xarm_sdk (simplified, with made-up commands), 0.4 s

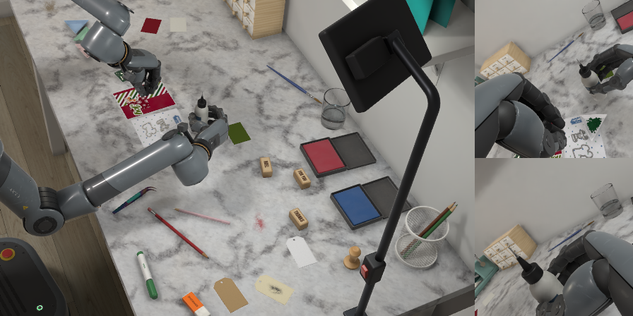R 654 -242 919, 22 94 -27, 97 -23 0, 31, tips 17 21 123, 25 68 125, 6 69 125, -14 66 121. L 530 -173 1015, 1 2 -100, -99 -16 -1, 2, tips 17 -36 123, 24 -57 125, 6 -53 126, -13 -49 121. Camera -95 -1312 2213, 42 52 -74, 81 -59 5
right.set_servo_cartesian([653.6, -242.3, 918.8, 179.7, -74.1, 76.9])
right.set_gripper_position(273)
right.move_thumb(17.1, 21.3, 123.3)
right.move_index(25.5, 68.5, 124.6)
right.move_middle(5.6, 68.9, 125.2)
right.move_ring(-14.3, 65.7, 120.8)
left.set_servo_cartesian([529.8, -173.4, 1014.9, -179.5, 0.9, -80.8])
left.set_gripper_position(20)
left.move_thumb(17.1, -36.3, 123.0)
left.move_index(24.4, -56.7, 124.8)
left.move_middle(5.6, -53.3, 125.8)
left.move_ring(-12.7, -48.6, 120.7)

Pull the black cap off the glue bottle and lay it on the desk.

right.set_servo_cartesian([714.0, -260.2, 914.3, 178.5, -73.2, 68.5])
right.set_gripper_position(141)
right.move_thumb(18.1, 34.0, 121.2)
right.move_index(25.5, 61.5, 122.6)
right.move_middle(5.6, 65.4, 124.4)
right.move_ring(-14.3, 64.1, 120.5)
left.set_servo_cartesian([473.2, -131.2, 938.5, -179.9, 0.5, -80.8])
left.set_gripper_position(0)
left.move_thumb(17.2, -44.7, 120.8)
left.move_index(23.9, -50.5, 122.8)
left.move_middle(5.6, -48.6, 123.6)
left.move_ring(-12.8, -48.6, 120.7)
